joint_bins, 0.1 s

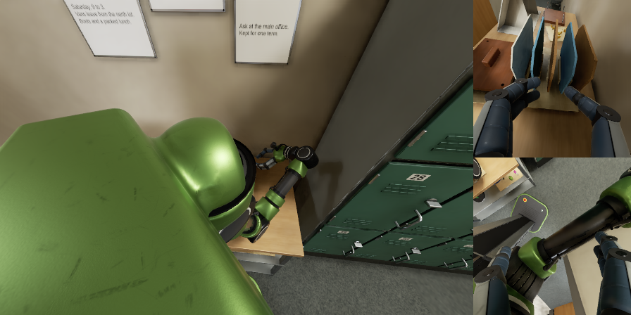R joints 23 83 133 -20 108 18, 236 -245 1355, 1 0 -100, 60 -80 1, 126, tips 0 -75 146, 12 74 147, -12 74 147. L joints 19 17 106 113 98 -5, 390 525 969, -70 43 -57, 49 87 6, 37, tips 0 28 145, 12 -26 147, -12 -26 147. Torso joints 548. Base. Head 66 46. Camera 67 74 1555, 28 64 -72, 91 -41 0

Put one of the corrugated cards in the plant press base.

128 128 128 128 128 128 255 128 128 128 128 128 128 128 128 128 130 128 123 127 127 128 75 128 128 128 128 128 128 128 128 128 128 128 128 128 128 128
